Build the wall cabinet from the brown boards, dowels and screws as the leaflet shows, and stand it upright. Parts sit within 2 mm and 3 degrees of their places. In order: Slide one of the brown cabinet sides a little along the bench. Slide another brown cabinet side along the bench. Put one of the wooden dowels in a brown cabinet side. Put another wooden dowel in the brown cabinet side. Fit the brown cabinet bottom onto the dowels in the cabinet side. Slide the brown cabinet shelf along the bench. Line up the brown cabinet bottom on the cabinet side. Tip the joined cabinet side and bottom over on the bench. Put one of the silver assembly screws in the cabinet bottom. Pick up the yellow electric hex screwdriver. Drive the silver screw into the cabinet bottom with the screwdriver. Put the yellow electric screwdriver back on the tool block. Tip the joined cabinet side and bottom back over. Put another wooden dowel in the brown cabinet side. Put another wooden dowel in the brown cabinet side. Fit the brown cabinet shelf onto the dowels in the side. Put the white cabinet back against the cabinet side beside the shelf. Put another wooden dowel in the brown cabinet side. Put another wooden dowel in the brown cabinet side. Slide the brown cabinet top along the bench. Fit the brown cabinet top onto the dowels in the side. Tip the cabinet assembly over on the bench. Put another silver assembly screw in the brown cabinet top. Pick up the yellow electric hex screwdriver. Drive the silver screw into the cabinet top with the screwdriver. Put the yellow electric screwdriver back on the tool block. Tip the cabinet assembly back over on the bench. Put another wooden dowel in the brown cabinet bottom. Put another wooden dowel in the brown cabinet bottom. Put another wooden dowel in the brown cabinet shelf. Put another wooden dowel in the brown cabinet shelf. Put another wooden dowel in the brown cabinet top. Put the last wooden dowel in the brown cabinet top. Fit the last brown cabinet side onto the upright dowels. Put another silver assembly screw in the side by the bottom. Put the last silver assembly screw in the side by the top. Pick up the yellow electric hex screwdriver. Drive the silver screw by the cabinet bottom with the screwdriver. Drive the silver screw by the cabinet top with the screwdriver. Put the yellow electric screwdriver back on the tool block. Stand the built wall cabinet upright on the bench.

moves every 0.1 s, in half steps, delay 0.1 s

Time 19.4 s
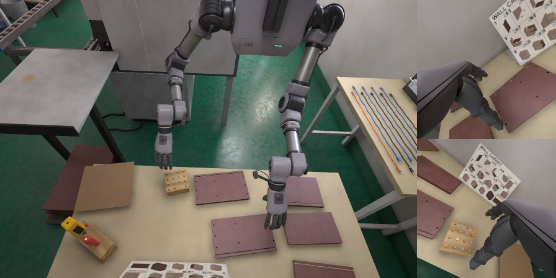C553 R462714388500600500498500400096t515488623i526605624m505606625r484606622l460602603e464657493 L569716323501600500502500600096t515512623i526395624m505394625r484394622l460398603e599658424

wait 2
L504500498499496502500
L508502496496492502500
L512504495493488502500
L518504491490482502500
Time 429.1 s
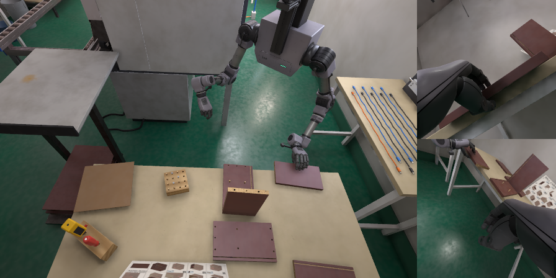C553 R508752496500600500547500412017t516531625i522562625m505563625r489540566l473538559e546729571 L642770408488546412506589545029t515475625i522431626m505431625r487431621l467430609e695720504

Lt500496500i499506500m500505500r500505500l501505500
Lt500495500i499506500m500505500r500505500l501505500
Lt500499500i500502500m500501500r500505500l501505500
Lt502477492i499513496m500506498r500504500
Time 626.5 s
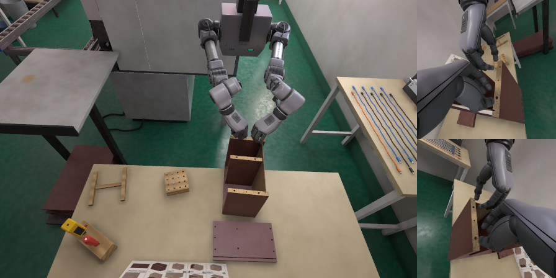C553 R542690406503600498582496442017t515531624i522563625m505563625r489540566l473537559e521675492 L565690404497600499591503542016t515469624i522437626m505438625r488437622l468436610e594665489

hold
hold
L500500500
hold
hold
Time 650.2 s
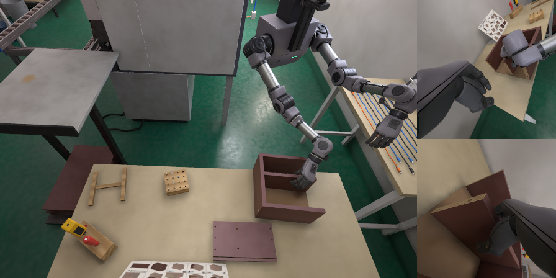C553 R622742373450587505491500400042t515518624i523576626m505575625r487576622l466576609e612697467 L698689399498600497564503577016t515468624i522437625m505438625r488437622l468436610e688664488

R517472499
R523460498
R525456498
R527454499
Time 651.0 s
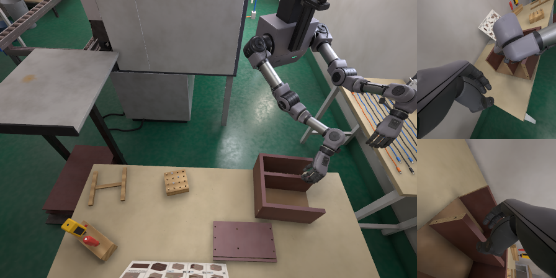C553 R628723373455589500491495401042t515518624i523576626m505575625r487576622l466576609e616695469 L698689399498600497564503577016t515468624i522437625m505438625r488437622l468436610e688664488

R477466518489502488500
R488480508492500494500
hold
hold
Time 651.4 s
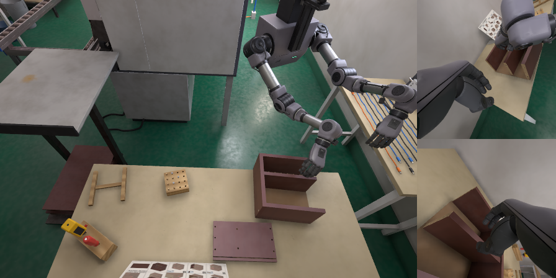C553 R626718376461592494490490401042t515518624i523576626m505575625r487576622l466576609e615700472 L698689399498600497564503577016t515468624i522437625m505438625r488437622l468436610e688664488

hold
B499499500
B497495497
B492487493
B486477488
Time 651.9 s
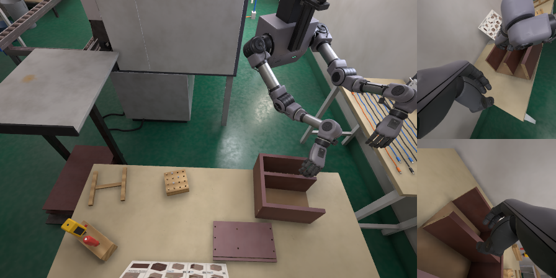C553 R624718376460592495489490401042t515518624i523576626m505575625r487576622l466576609e611700473 L696689399498600497565503576016t515468624i522437625m505438625r488437622l468436610e684664488

B481468483
B476459478
B471452474
B468449473
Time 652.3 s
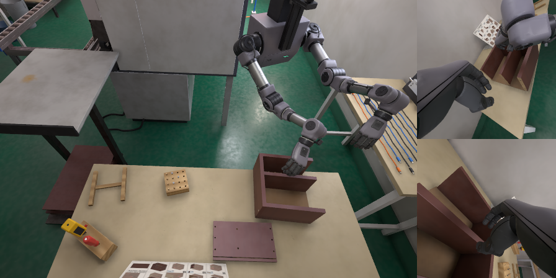C553 R596718378460592497484490402042t515518624i523576626m505575625r487576622l466576609e587700475 L670689397498600497569503573016t515468624i522437625m505438625r488437622l468436610e661664486

B466444470
B465443469
B464442469
B466446471
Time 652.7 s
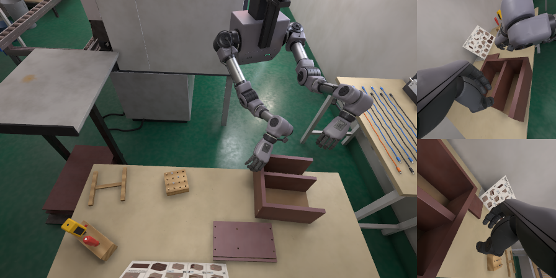C553 R552718384460592501475490404042t515518624i523576626m505575625r487576622l466576609e551700482 L627689397497600498575503566016t515468624i522437625m505438625r488437622l468436610e626664486

B468448472
B470452474
B475459477
B479466481
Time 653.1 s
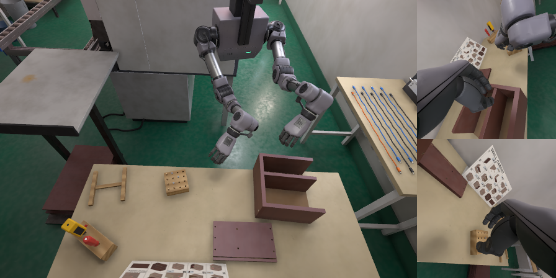C553 R512718394460592504467490406042t515518624i523576626m505575625r487576622l466576609e522700491 L588689400497600498580503560016t515468624i522437625m505438625r488437622l468436610e596664489

B485474486
B490484491
B496493496
hold
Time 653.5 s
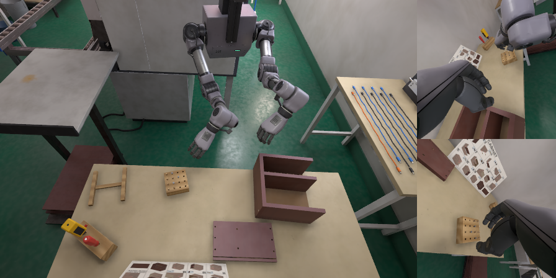C553 R494718399460592505464490407042t515518624i523576626m505575625r487576622l466576609e510700495 L570689403497600498582503557016t515468624i522437625m505438625r488437622l468436610e585664491

hold
hold
hold
hold
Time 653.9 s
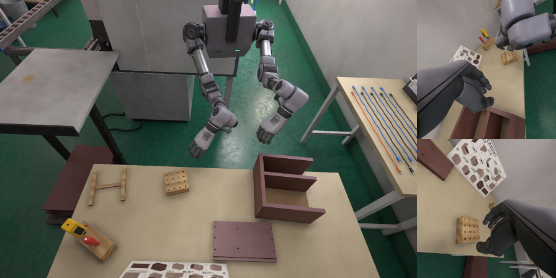C553 R496718399460592505464490407042t515518624i523576626m505575625r487576622l466576609e511700495 L571689402497600498582503557016t515468624i522437625m505438625r488437622l468436610e585664491

hold
hold
Rt500498501i500503501m500501501r500499499
Rt500489501i501513501m500509501r501490496l501495499
Rt500479500i502521500m500519501r502473480l504479492
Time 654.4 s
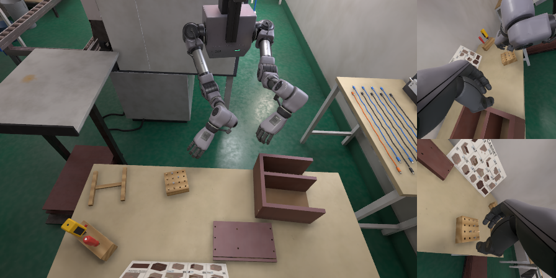C553 R495718399460592505464490407045t515516625i523578626m505576626r487574621l466576609e511700495 L571689402497600498582503557016t515468624i522437625m505438625r488437622l468436610e585664491

Rt500475498i502521499m500526500r502468460l507463472
Rt500481498i502517498m500521499r501480455l506469457
Rr500492471l502486464
Rt500496499
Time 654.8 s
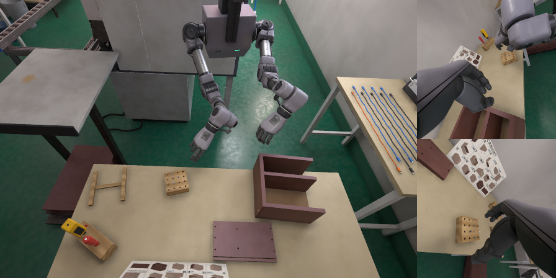C553 R495718399460592505464490407096t515490624i526604625m505604626r489541576l473537572e511700495 L571689402497600498582503557016t515468624i522437625m505438625r488437622l468436610e585664491

Rr500499494l500499494
Rl500500496
Rt500505501i500499500l500501497
R490512494500498494500t500509502i500496501m500496500
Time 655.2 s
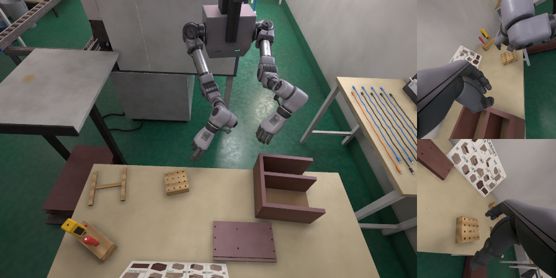C553 R495718399460592505464490407096t515488623i526604625m505606626r489540567l473537560e511700495 L571689402497600498582503557016t515468624i522437625m505438625r488437622l468436610e585664491

R473528485499494489500t500511501i499494500m500493500
R456542478500490482500t500511500i499494499m500490500
R445552475501486477500t500511500i499494499m500490500
R441556471499484476500t500510500i499493499m500490500
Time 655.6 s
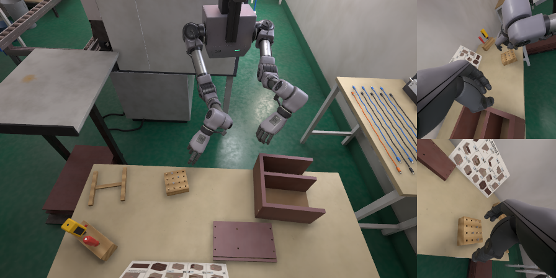C553 R489725396469595504468493406078t515502624i525594626m505597626r489540567l473538559e502703494 L571689402497600498582503557016t515468624i522437625m505438625r488437622l468436610e585664491

R439560470498486475500t500511500i499492500m500489500
R442558470498486475500t500511500i499490500m500489500
R439560470499486473500t500511500i499490500m500489500
R445556472499486476500t500509500i499490500m500489500
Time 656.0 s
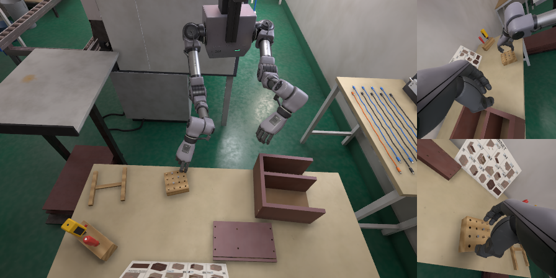C553 R477738389487599501478498403053t515515625i524583626m505583626r489540567l473538559e487704492 L571689402497600498582503557016t515468624i522437625m505438625r488437622l468436610e585665491

R451556474500488479500t500509500i499490500m500489500
R469548484499492486500t500509500i499489500m500489500
R488534493t500508500i499489500
R500520500t500503500i499494500m500494500
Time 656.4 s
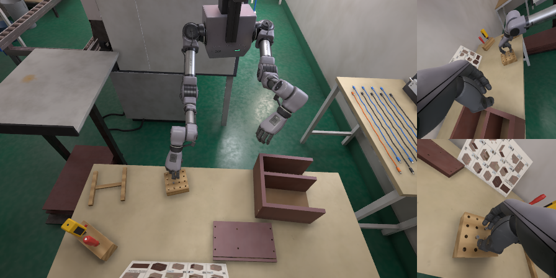C553 R469749385500600500485500401028t515527625i522570626m505569626r489540567l473538559e480701489 L571689402497600498582504557016t515468624i522437625m505438625r488437622l468436610e585664491

Rt500501499i500498499m500498499
Rt501516495i499491498m500491497r500501498l500500499
Rt500501500i500498500m500498500r500500499l500500501
Rt501509498i500495499m500495499r500500499l500500499
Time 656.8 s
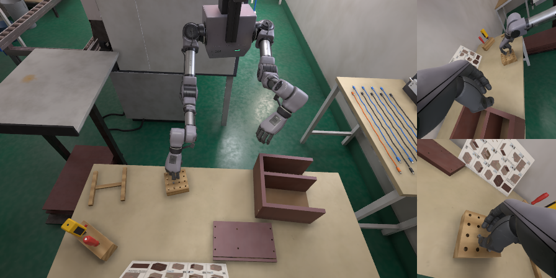C553 R469750385500600500485500401010t516536622i522561625m505561624r489540565l473538559e480702489 L571689402497600498582503557016t515468624i522437625m505438625r488437622l468436610e585664491

Rt499493502i500503501m500502501l500500501
Rr500500501
hold
R501500498
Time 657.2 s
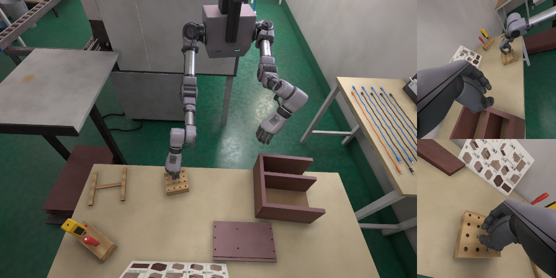C553 R469750385500600500485500401016t515532624i522563625m505562625r489540566l473538560e480702490 L571689402497600498582503557016t515468624i522437625m505438625r488437622l468436610e585664491

hold
R501500498
hold
hold
R503520503
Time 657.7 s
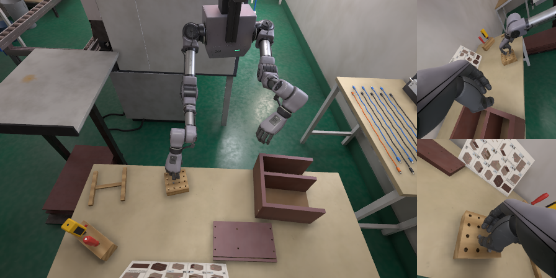C553 R469751385500600500485500401018t515530624i522563626m505563625r489540566l473538560e480701489 L571689402497600498582503557016t515468624i522437625m505438625r488437622l468436610e585664491

R505538507
R506536508
R502524504
hold
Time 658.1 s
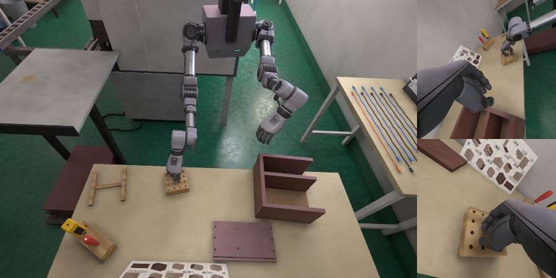C553 R470757386500600500485500401018t515530624i522563626m505563625r489540566l473538560e481702490 L571689403497600498582503557016t515468624i522437625m505438625r488437622l468436610e585664491

hold
Rt500502500i500498500m500499500
Rt500506500i499495500m500496500
Ri499494500
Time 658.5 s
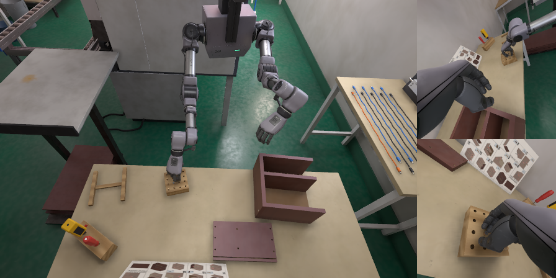C553 R470757385500600500485500401017t515530625i522562626m505562625r489540566l473538560e481702490 L571689402497600498582503557016t515468624i522437625m505438625r488437622l468436610e585664491

Rt500506500i499494500m500496500
Rt500506500i499494500m500500501
Rt500506500i499494500m500501500
Rt500507499
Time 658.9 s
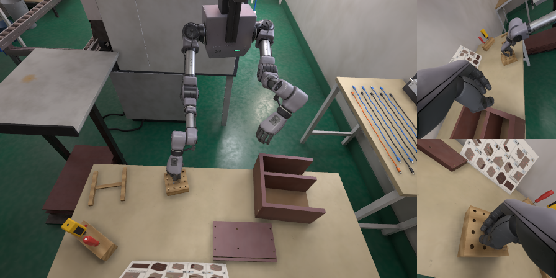C553 R470757385500600500485500401007t514535625i521555626m505560626r489540566l473538560e481702490 L571689402497600498582503557016t515468624i522437625m505438625r488437622l468436610e585664491

Rt501508499
Rt501507498i500495498m500495499r500500499l500500499
Rt502511496i499493497m500492498r500500497l500500497
R502504501t502514494i499492497m500490497
